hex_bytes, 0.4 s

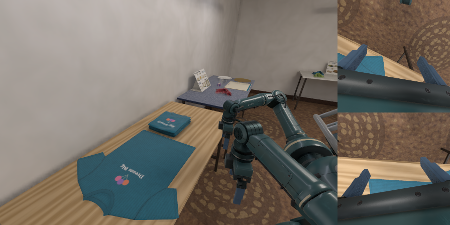R 321 542 782, 0 100 0, -23 0 -97, 110. L 228 458 404, 0 100 0, -23 0 -97, 110. Base. Camera 1530, 0 43 90, 100 -1 0

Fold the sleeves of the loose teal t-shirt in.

80080080080080080000080080080080080080000085F7F97EA
